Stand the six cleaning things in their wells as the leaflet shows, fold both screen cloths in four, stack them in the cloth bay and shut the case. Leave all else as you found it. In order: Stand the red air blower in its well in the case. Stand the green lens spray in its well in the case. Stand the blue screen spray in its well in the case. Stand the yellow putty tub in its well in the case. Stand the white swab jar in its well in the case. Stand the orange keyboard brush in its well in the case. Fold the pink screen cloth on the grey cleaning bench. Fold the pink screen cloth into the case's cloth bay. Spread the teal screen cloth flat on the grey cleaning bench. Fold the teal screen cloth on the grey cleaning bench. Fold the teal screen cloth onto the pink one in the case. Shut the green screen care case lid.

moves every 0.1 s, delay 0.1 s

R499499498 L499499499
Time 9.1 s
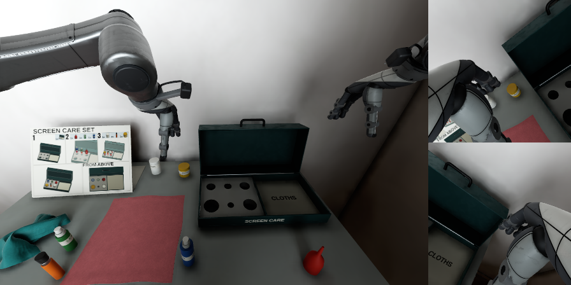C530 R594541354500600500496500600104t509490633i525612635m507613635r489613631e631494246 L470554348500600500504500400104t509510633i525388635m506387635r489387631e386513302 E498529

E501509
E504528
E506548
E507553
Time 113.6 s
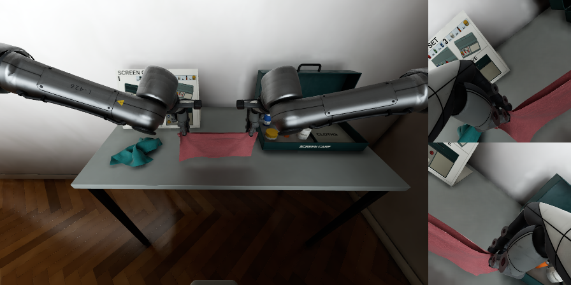C542 R533588365500600500499500600000t516538634i526552635m507553635r489547560e619524312 L473588364500600500501500400000t517459635i527447635m506447635r489453560e391512310 E500542

Rt506541479 Lt506458477
R500500499t506541479 L499500500t506458477
R500508502498500500500t506541479 L500508503499500500500t506458477
R499519507497500500500t506541479 L500519508497500500500t506458477
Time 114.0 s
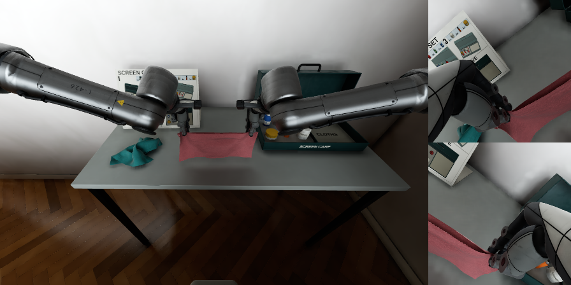C542 R533588365500600500499500600000t516538634i526552635m507553635r489547560e619524312 L473588365500600500501500400000t517459635i527447635m506447635r489453560e391512311 E500542

R500530517496500500500t506541479 L500530517495500500500t506458477
R500536526495500500500t506541479 L500536526494500500500t506458477
R500535534494500500500t506541479 L500536533494500500500t506458477e515522518
R500532537494500500500t506541479 L500532537495500500500t506458477e519520518
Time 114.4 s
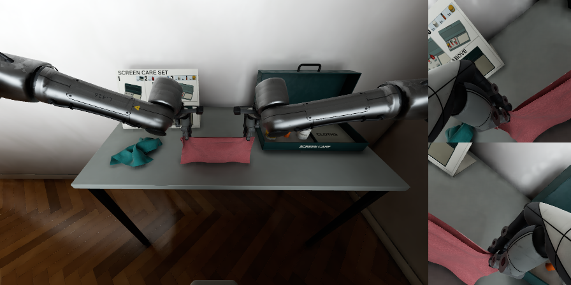C542 R533601373500600493499507600000t516538634i526552635m507553635r489547560e616531316 L473601373500600492500492400000t517459635i527447635m506447635r489453560e393519315 E500542

R500529539494500500500t506541479 L499529538495500500500t506458477e522520518
R500529539495500500500t506541479 L500528539495500500500t506458477e523523518
R500528540495500500500t506541479 L500528540494500499500t506458477e526523518
R500527540494500500500t506541479 L500528540494500499500t506458477
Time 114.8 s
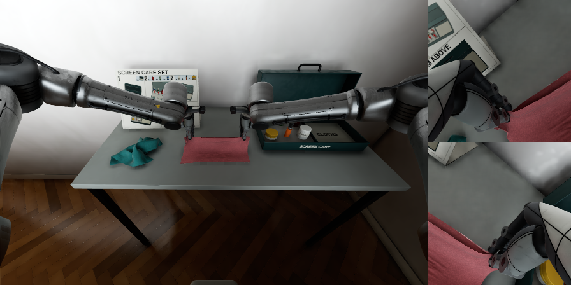C542 R533614389501599483499517599000t516538634i526552635m507553635r489547560e608538323 L473613389500599483500483401000t517459635i527447635m506447635r489453560e402526322 E500542

R500523536494500501500t506541479e469515517 L500524536495500500500t506458477
R500518529495500501500t506541479 L500518529495500500500t506458477
R500509517t506541479 L500509517497499500500t506458477
R500502506t506541479 L500502506t506458477
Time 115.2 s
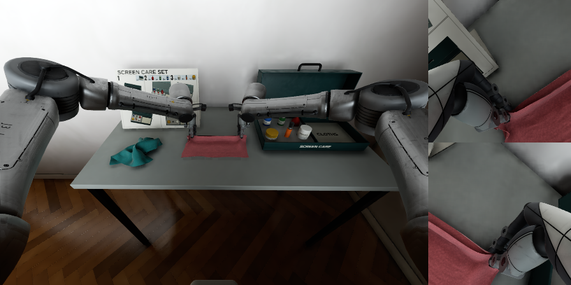C542 R533623402500596474499526596000t516538634i526552635m507553635r489547560e597544328 L472623402500597474500474403000t517459635i527447635m506447635r489453560e412535328 E500542

Rt506541479 Lt506458477
Rt506541479 Lt506458477
R500499499t506541479 Lt506458477
Rt506541479 Lt506458477
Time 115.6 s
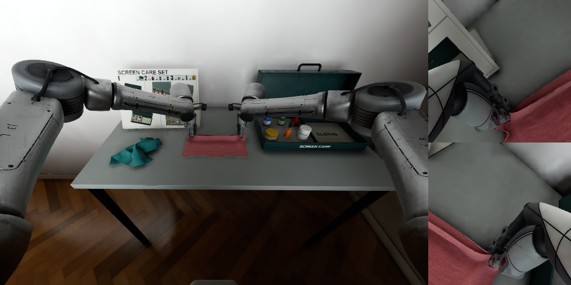C542 R533623404500597475499525597000t516538634i526552635m507553635r489547560e595545329 L472623403500597474501474403000t517459635i527447635m506447635r489453560e414536329 E500542

Rt506541479 Lt506458477
R500499500t506541479 L499500499t506458477
Rt506541479 Lt506458477
R500499499t506541479 Lt506458477
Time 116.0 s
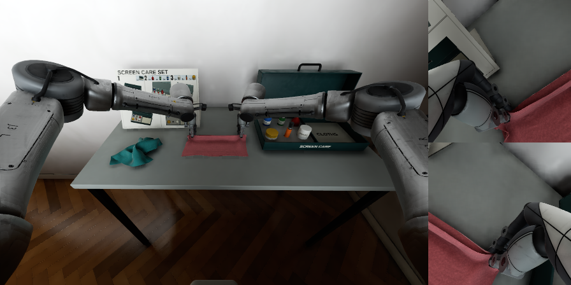C542 R533623404500597475499525597000t516538634i526552635m507553635r489547560e595545329 L472624403500597474501474403000t517459635i527447635m506447635r489453560e414536329 E500542

Rt506541479 Lt506458477
Rt506541479 Lt506458477
R500499499t505539481i494482491m498484490 L500499500t505461480i493518491m499516490r500501500
R500499501t501520492i499502500m499500497r500498504 L500499502t501481491i498502498m500500496r500502504
R500496504t498492499i502521501m500522500r500499505 L500496504501500500500t497511499i500480501m501478500r500501505
R500488505502500500500t496477500i502533501m500527501r500497508 L500487504503500500500t496527500i500472501m501473501r500503508
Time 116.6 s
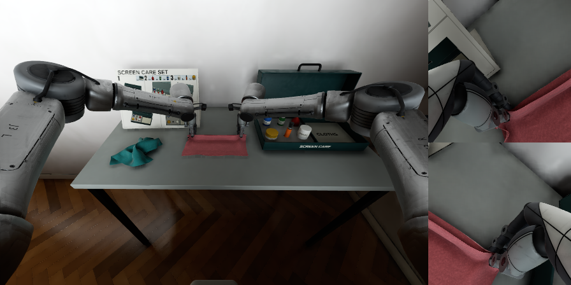C542 R533623404500597475499525597000t517540633i526556636m506556634r489546562e595545329 L472623404500597474501474403000t517457634i527444636m506444634r489455562e414537329 E500542

R499476503506500500500t495471501i500529499m500524501r500498507 L500476503506501500500t495533500i500473499m500475501r500501506
R499463497510497500500t497482500i498516498m500516500r500499505 L500463500510504500500t497519500i499482499m500484500r500501505e491480494
R500458491511493500500t499494500i498504499r500500503 L501458497511507500500t499506500i499493499r500500503
R499465486509488500500m500504500 L502465495509512499500m500497500
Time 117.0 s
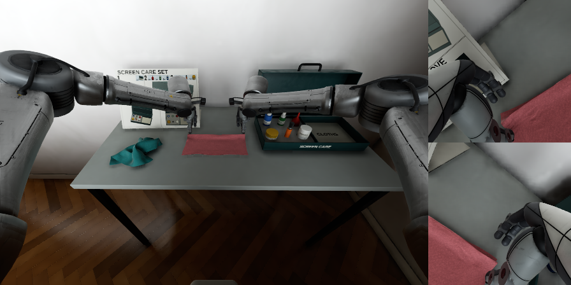C542 R533613405500599484496516599055t513515634i526587635m507585635r489544570e598541328 L472613406499599485498485401055t513486634i526414635m507415635r489456570e412532327 E500542

R498477484506484501500 L503477495506516499500t500499500
R497486483504482501500t500501500 L502486496504518499500
R497490483503482501500e514493491 L502490496503518499500
R497492481502482501500 L502492495502518499500
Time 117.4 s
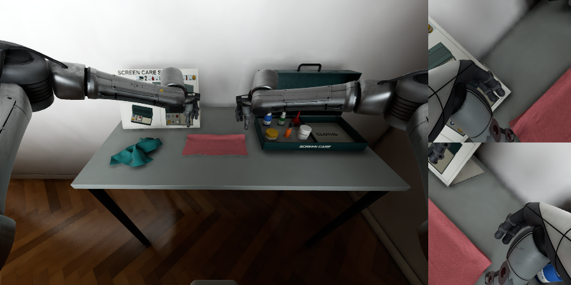C542 R532604400502600494474506596056t513515634i525587636m507587635r489544571e606536323 L473604405498600494475493403056t513485634i526413635m507413635r489456571e405527324 E500542

R497492481501482501500 L502492495502518499500
R498493481501482501500 L502493495501518499500
R498494482501481501500 L502494495501518499500e498498498
R498494482501481501500 L502494495501519499500
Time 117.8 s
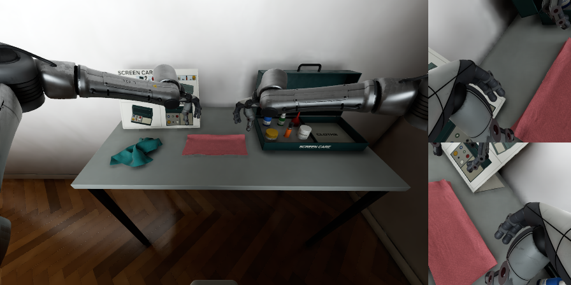C542 R531601393502600497450504586056t513515634i525587636m507587635r489544571e612534319 L474601404497600496451496413055t513485634i526413635m507413635r489456571e402526322 E500542

R497494482500482501500 L503493495501519499500
R497493481500482501500 L502493495501518498500
R497493481501482501500 L502494495501518498500
R497494482501482502500 L502494495501518499500
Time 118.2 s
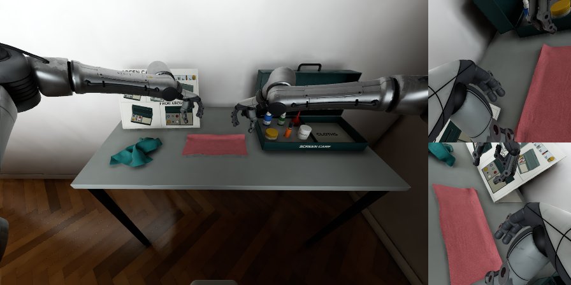C542 R530599385502600499428502570056t513515634i525587636m507587635r489544571e617532316 L475599402499600499430498429055t513485634i526413635m507413635r489456571e400526321 E500542

R498495483500483501500e503497497 L502494495501517499500
R498495485500485501500e501496498 L501495496501515499500
R498496489500489501500 L500496497500511499500
R499498494
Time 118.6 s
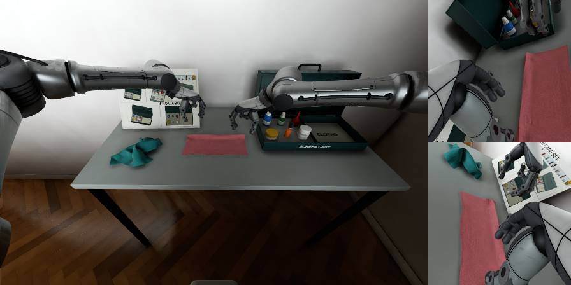C542 R529597379500600501414500551056t513515634i525587636m507587635r489544571e619530313 L476597401500600501415500447055t513485634i526413635m507413635r489456571e399529322 E500542

hold
hold
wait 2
R499499498 L500498498
hold
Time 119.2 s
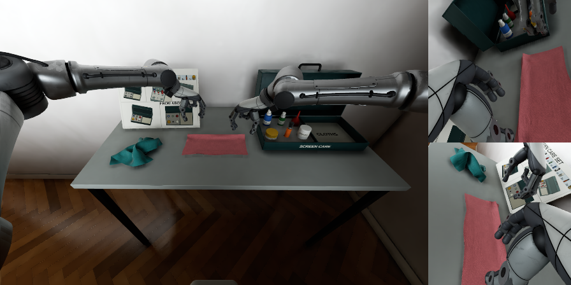C542 R529596379500600500413500550056t513515634i525587636m507587635r489544571e620530313 L476596401500600500414500449055t513485634i526413635m507413635r489456571e399530322 E500542

R500498498
hold
hold
R492504500500496500500 L506504499501504500500
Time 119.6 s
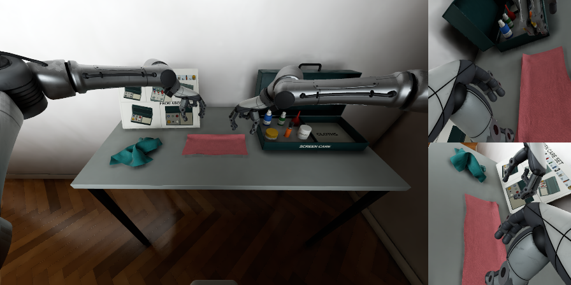C542 R529596378500600500413500550056t513515634i525587636m507587635r489544571e620529313 L476596401500600500414500449055t513485634i526413635m507413635r489456571e399530322 E500542

R484509501500491500500 L514509500501508500500e516511511
R476515502500487500500 L521515501500512500500
R472517503500485500500 L525518502500514500500
R469519502500483500500 L527519501500516500500
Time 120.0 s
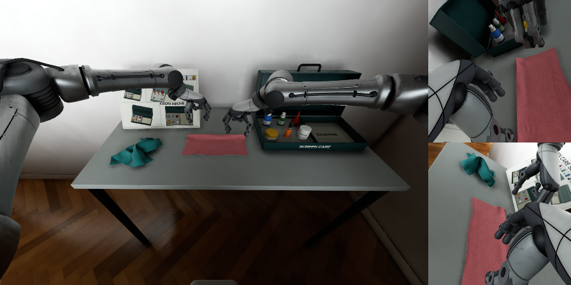C542 R522601379500600500407500537056t513515634i525587636m507587635r489544571e615533317 L483601401500600500408500460055t513485634i526413635m507413635r489456571e403534325 E500542

R468518502500483500500 L527518501500516500500
R469518501501483500500 L527518501500515500500
R470519501501484500500e467520519 L527520501500515500500
R472524502500485500500 L525524501501514500500e539524510
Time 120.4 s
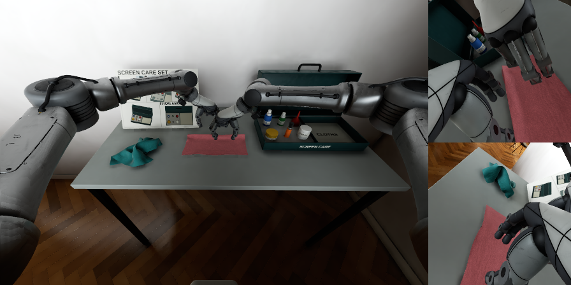C542 R509609380500600500401500513056t513515634i525587636m507587635r489544571e604541325 L494609402500600500402500482055t513485634i526413635m507413635r489456571e415544330 E500542

R477529502500488500500 L520529500501512500500e536525507
R486532500500493500500 L511532500e527524505
R495531499 L504532499500502500500e518523502
R499523499501500500500 L500522499
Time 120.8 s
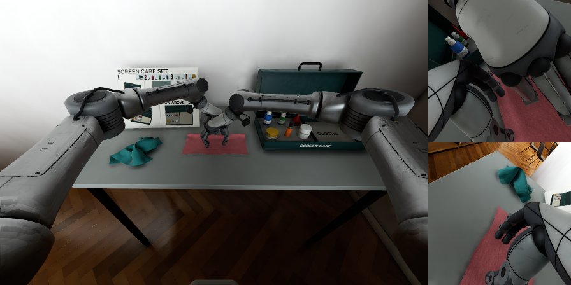C542 R501621381500600499400500499056t513515634i525587636m507587635r489544571e593549330 L501621403500600500400500496055t513485634i526413635m507413635r489456571e428552333 E500542

R500514498 L500513497
R500506498 L499505498
hold
Ri501500500 Lm500500501
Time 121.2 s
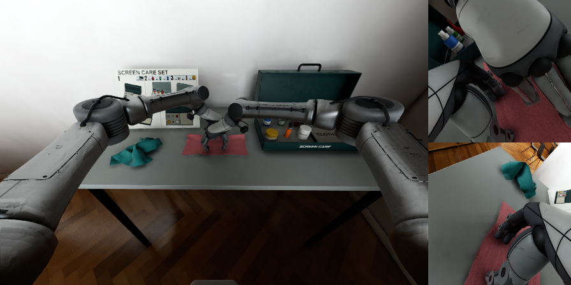C542 R501627381500600500400500499056t513515634i525587635m507587635r489544571e592554331 L501627404501600500400501496055t513485634i526413635m507413635r489456571e429557334 E500542

Ri501500500
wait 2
R501502499t501503500i500497500m500497500 L500502498t501497500i500503500m500503500
Rt501505500i500495500m500495500 Lt501495500i500505500m500505500
Li500505500
Rt501504500i500495500m500495500 L499502499i500505500m500505500
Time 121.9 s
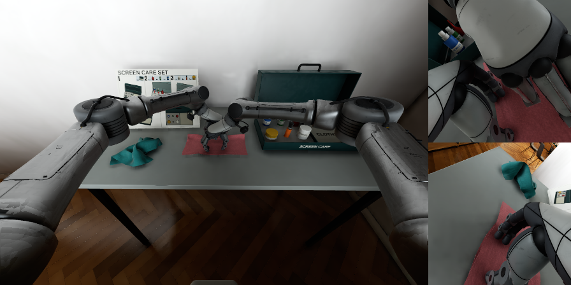C542 R501627381499600500400499499053t513516634i525585635m507585635r489544571e592554331 L501627404501600500400501496052t513484634i526416635m507416635r489456571e429557334 E500542

Rt501504500i500495500m500496500 Lt501496500i500505500m500504500
Rm500496500 Li500505500m500504500
Rt501504500i500495500m500496500 Lt501496500i500505500m500504500
Rt501504500i500495500m500496500 Lt501496500i500505500m500504500
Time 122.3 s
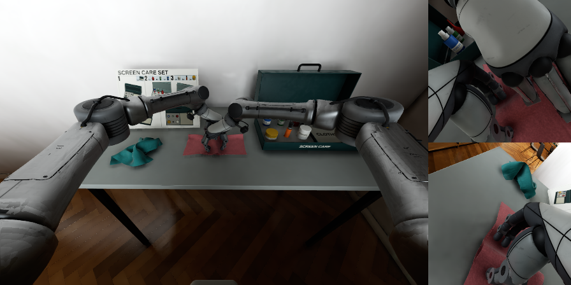C542 R501626381499600500400499499044t514520634i526581635m507579635r489544571e592554331 L501627404501600500400501496044t513481634i526421635m507421635r489456571e430557334 E500542

Rt501504500m500496500 Lt501496500i500505500m500504500
Rt501504500i500495500m500496500 Lt501496500i500505500m500504500
Rt501504500i500495500m500496500 Lt501496501i500505500m500504501
Rt501504500m500496500 Lt501496501i500505500m500504501
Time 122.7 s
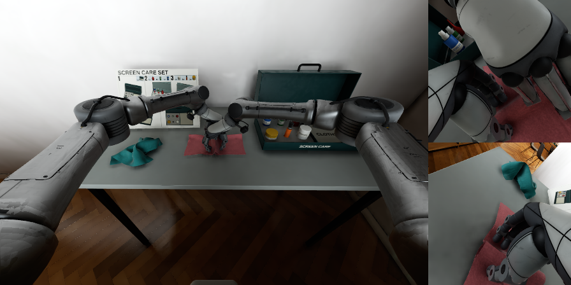C542 R501626381500600500400500499036t514524634i526578635m507574635r489544571e592554331 L501627404501600500400501496035t514478634i526427635m507426635r489456571e430557334 E500542

Rt501504500i500495500m500496500 Lt501495500i500506500m500504500
Rt501504500i500495500m500496500 Lt501493500i500506500m500505500
Rt501504500m500496500 Lt501493500i500506500m500505500
Rt501504500i500495500m500496500 Lt501493500i500506500m500505500
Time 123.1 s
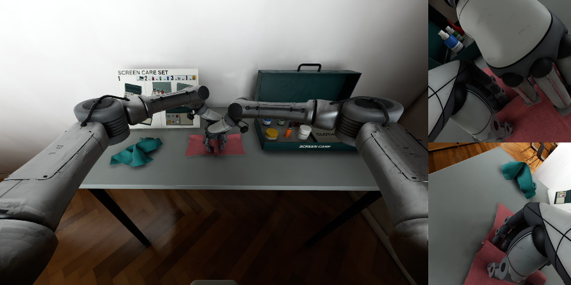C542 R501626381500600500400500499026t515528634i526572635m507569635r489544571e592554331 L501626404500600500400500496026t514475635i526433636m507432635r489456571e430557334 E500542

Rt501504500i500495500m500496500 Lt501493500i500506500m500505500
Rt501504500i500495500m500496500 Lt501492500i499507500m500505500
Rt501504500i500495500m500495500 Lt501492499i499507499m500506499
Rt501504500i500495500m500495500 Lt500498499i499508499m500506499
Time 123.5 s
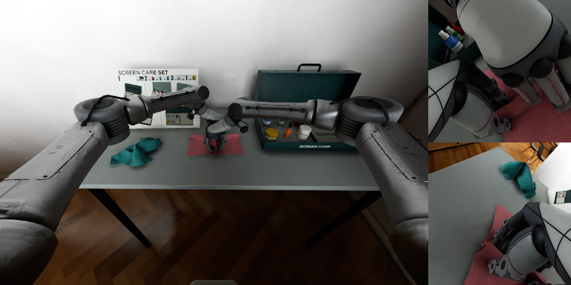C542 R501626382500600500400500499017t516532634i526567635m506564635r489544571e592554331 L501626404500600500400500496015t515470635i526439636m507437636r489456571e430557334 E500542

Rt501505500i500495500m500495500 Lt500499499i500508498m500506499
Rt501505500i500495500m500495500 Lm500506499
Rt501506500i500495500m500495500 Lm500506500
Rt501506500i500495500m500494500 Lm500506500
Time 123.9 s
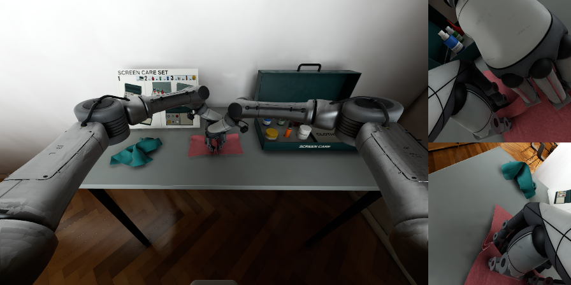C542 R501626382500600500400500499009t516535635i526561636m507559636r489544571e592554331 L501626404500600500400500496009t515469634i527446636m507442636r489456571e430557334 E500542

Rt501507500i500494500m500494500 Lt500497500i499501500m500501500
Ri500494499m500494499 Lt502482495i497507497m499507495r500500499
Rt501503499i499493499m500498499 Lt504467488i495514494m498514491r500500497
Rt503521493i497491497m499490495r500500498 L499503499t505458481i493519491m497520488
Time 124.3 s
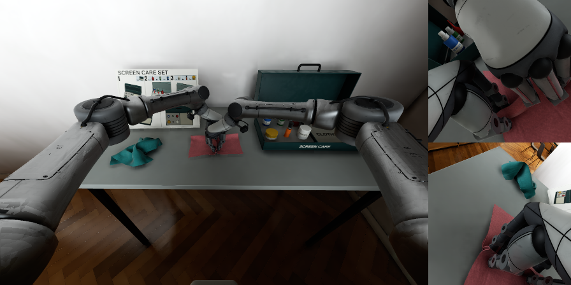C542 R501626382500600500400500499003t516537636i527557636m507555637r489544571e592554331 L501626404500600500400500496006t516468634i526447635m507444636r489456571e430557334 E500542

Rt505536485i495485493m498483490r500500497 Lt505461482r500500497
Rt507546476i493480490m497478486r500500497 Lt505461481m498519489r500500497
Rt506545476r500500497 Lt505460481i492518491r500500497
Rt506545477r500500497 Lt505460481m497520489r500500497
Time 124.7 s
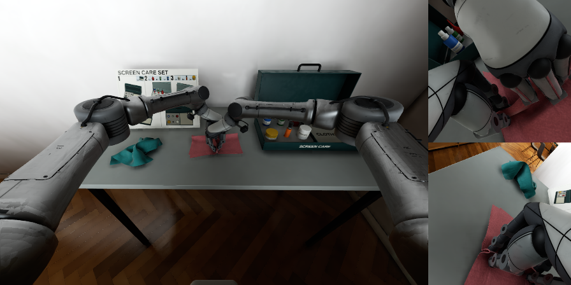C542 R501626382500600500400500499000t516538635i527554635m507555636r489544569e592554331 L501627404500600500400500496000t516464634i526449635m507446634r489456567e430557334 E500542

Rt506545477r500500497 Lt505459481r500499497
Rt506545477r500500497 Lt505459480r500499497
Rt506545477r500501497 Lt505459480m497520488r500499497
R501501498t506545477r500501497 L499501499t505459480
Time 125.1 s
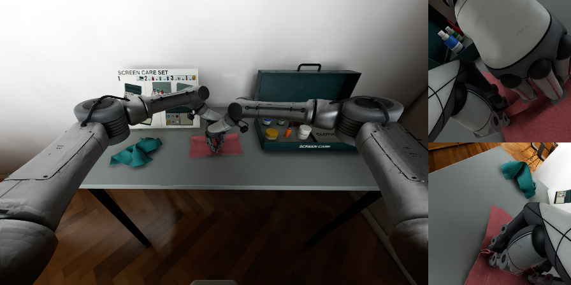C542 R501626382500600500400500499000t516539635i527554635m507555636r489544565e592554331 L501627404501600500400501496000t516464634i527449635m507447635r489455563e430557334 E500542

R501491498t506545477r500501497 L499490499t505459480r500499498
R500477498t506545476r500501498 L498476499t505459480r500498499
R499459498t506545477 L497458499t505459480
R497449496501500500500t506544477r500502499e500474500 L496448497501500500500t505459480e496472500
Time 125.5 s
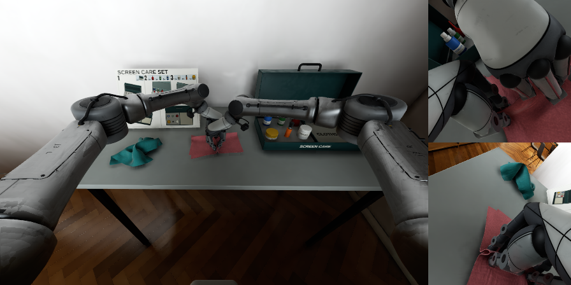C542 R501622381500600500400500499000t517539635i527554635m507555637r489545561e593551330 L501623403500600500400500496000t516464634i527449635m507447636r489454560e428555333 E500542

R493446495502500500500t506544477e498471500 L493444497503500500500t505459480e493469500
R490446496503500500500t506544477e496472500 L490445497503500500500t505459480e491469497
R488447497503500500500t506544477e493474500 L487445497504500500500t505459480
R487448496503500500500t506544477e491474500 L486446497504500500500t505459480
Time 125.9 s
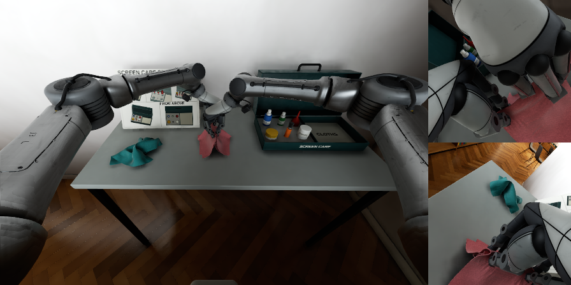C542 R499601381500600503400500499000t517539635i527554635m507555637r489547560e593540330 L499602403500600503400500496000t516464634i527449635m507447636r489453560e423542332 E500542

R486448495504500500500t506544477e491474499 L485446496504500500500t505459480m497521487
R486448495504500500500t506544477e490474498 L485445496504500501500t505459480
R487448495504500500500t506544477e489474498 L485445496504500501500t505459480
R487449496504500500500t506544477e487476498 L487447496504500500500t505458480
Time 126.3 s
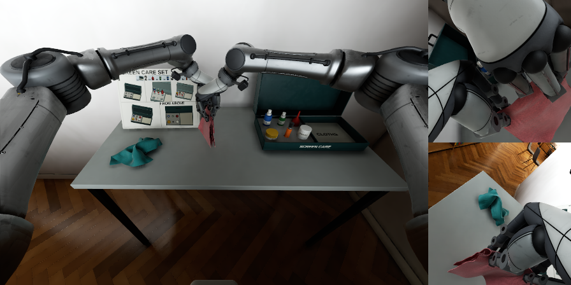C542 R494580380500600508400500499000t517539635i527554635m507555637r489547560e591528328 L493581402500600509400500496000t516464634i527449635m507447636r489453560e416530329 E500542

R489456496504500500500t506544477e489480498 L488455497503500500500t505458480
R491466496503500500500t506544477e490484498 L490464498503500500500t506458480
R496481498t506544477e493492500 L495479499t506458480
R499493499t506544477e496500501 L498491499t506458480
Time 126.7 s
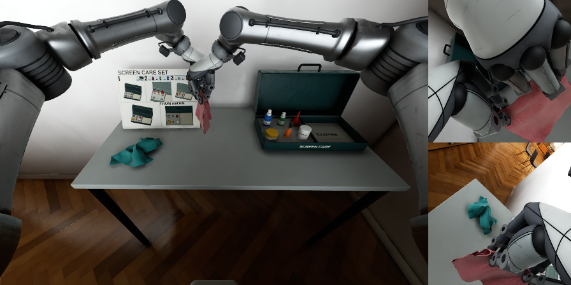C542 R489562379500599514400500498000t517539635i527554635m507555637r489547560e587518327 L489563401500599514400500496000t516464634i527449635m507447636r489453560e413521326 E500542

Rt506544477 Lt506458480
Rt506544477 Lt506458479
Rt506544477 Lt506458479
Rt506544477 Lt506458479
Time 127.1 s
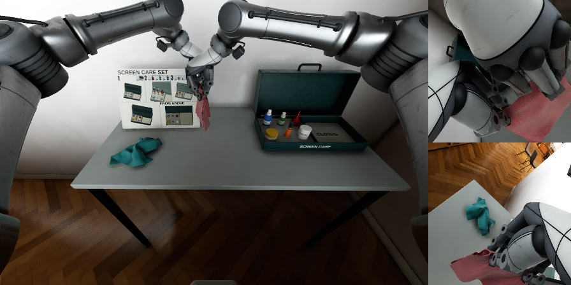C542 R489560379500599514400500498000t517539635i527554635m507555637r489547560e586517327 L489561401500599514400500496000t516464634i527449635m507447636r489453560e413520325 E500542

Rt506544477 Lt506458479
Rt506544477 Lt506458479
Rt506544477 Lt506458479
Rt506544477 Lt506458479
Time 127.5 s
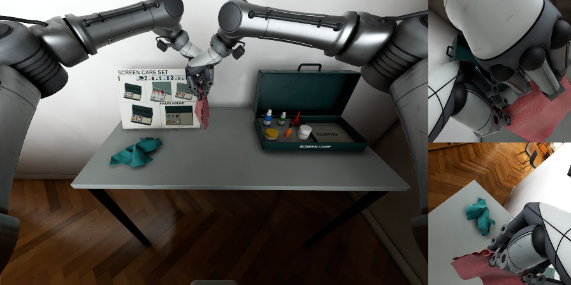C542 R489560379500599514400500498000t517539635i527554635m507555637r489547560e587517327 L489561401500599514400500496000t516464634i527449635m507447636r489453560e413520325 E500542

Rt506544477 Lt506458479
Rt506544477 Lt506458479
Rt506544477 Lt506458479
Rt506544477 Lt506458479
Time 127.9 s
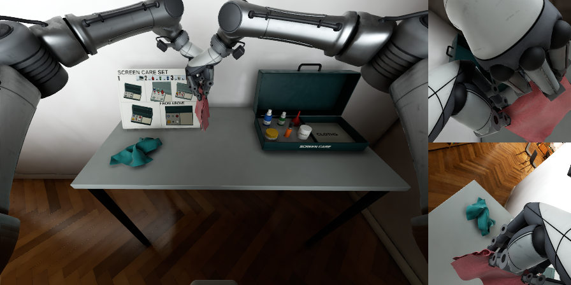C542 R489560379500599514400500498000t517539635i527554635m507555637r489547560e587517327 L489561401500599514400500496000t516464634i527449635m507447636r489453560e413520325 E500542

Rt506544477 Lt506458479
Rt506544477 Lt506458479
Rt506544477 Lt506458479
Rt506544477 Lt506458479
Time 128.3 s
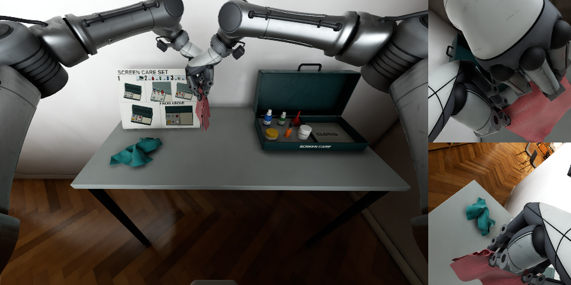C542 R489560379500599514400500498000t517539635i527554635m507555637r489547560e587517327 L489561401500599514400500496000t516464634i527449635m507447636r489453560e413520325 E500542

Rt506544477 Lt506458479
Rt506544477 Lt506458479
Rt506544477 Lt506458479
Rt506544477 Lt506458479
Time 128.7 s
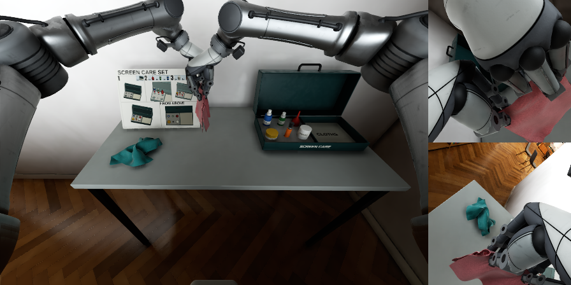C542 R489560379500599514400500498000t517539635i527554635m507555637r489547560e587517327 L489561401500599514400500496000t516464634i527449635m507447636r489453560e413520325 E500542

Rt506544477 Lt506458479
Rt506544477 Lt506458479
Rt506544477 Lt506458479
Rt506544477 Lt506458479 B500497500
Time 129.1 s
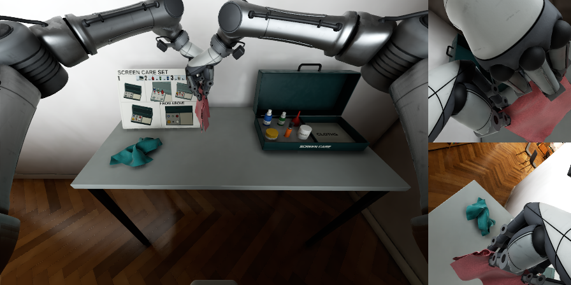C542 R489560379500599514400500498000t517539635i527554635m507555637r489547560e587517327 L489561401500599514400500496000t516464634i527449635m507447636r489453560e413520325 E500542

Rt506544477 Lt506458479 B501491500
Rt506544477 Lt506458479 B502483500
Rt506544477 Lt506458479 B504474500
Rt506544477 Lt506458479 B505466500
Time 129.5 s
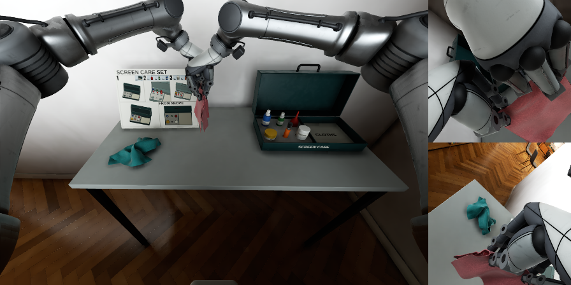C542 R489560379500599514400500498000t517539635i527554635m507555637r489547560e588517327 L489561401500599514400501496000t516464634i527449635m507447636r489453560e414520325 E500542

Rt506544477 Lt506458479 B505459500
Rt506544477 Lt506458479 B506453500
Rt506544477 Lt506458479 B507447500
Rt506544477 Lt506458479 B508441500
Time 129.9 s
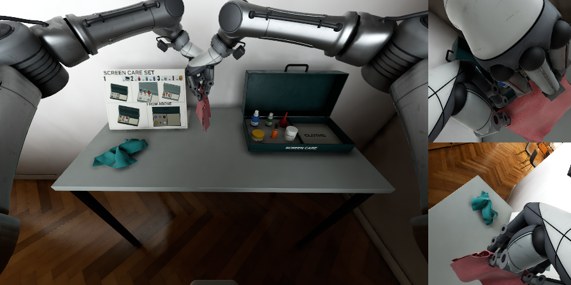C542 R489560379500599514400500498000t517539635i527554635m507555637r489547560e587517327 L489561401500599514400501496000t516464634i527449635m507447636r489453560e413520325 E500542

Rt506544477 Lt506458479 B508436500
Rt506544477 Lt506458479 B509433500
Rt506544477 Lt506458479 B509430499
Rt506544477 Lt506458479 B509427499
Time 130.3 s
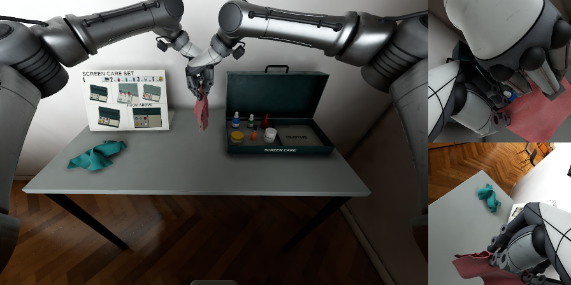C542 R489560379500599514400500498000t517539635i527554635m507555637r489547560e587517327 L489561401500599514400501496000t516464634i527449635m507447636r489453560e413520325 E500542

Rt506544477 Lt506458479 B509426500
Rt506544477 Lt506458479 B510426500
Rt506544477 Lt506458479 B510426500
Rt506544477 Lt506458479 B509427500
